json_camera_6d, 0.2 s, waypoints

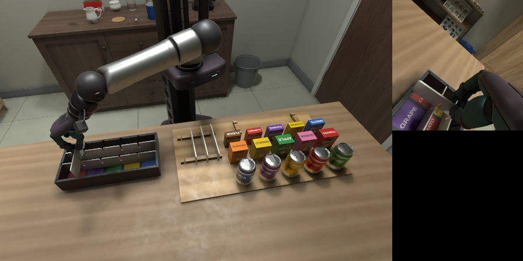R -376 53 666, -3 66 75, -98 14 -16, 0, tips 15 38 124, 24 53 126, 6 52 125, -10 43 56, -22 42 51. Base. Camera 623, -3 -67 -74
{"arm": {"position": [-0.376, 0.053, 0.666], "rotation": [0.211, 0.736, -0.644, -0.977, 0.140, -0.160], "gripper": 0.000, "thumb": [0.015, 0.038, 0.124], "index": [0.024, 0.053, 0.126], "middle": [0.006, 0.052, 0.125], "ring": [-0.010, 0.043, 0.056], "little": [-0.022, 0.042, 0.051]}, "base": [0.000, 0.000, 0.000]}

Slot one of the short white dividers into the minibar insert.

{"arm": {"position": [-0.376, 0.060, 0.673], "rotation": [0.210, 0.719, -0.663, -0.977, 0.134, -0.164], "gripper": 0.000, "thumb": [0.016, 0.046, 0.122], "index": [0.023, 0.050, 0.124], "middle": [0.006, 0.049, 0.123], "ring": [-0.011, 0.042, 0.056], "little": [-0.021, 0.042, 0.051]}, "base": [0.000, 0.000, 0.000]}
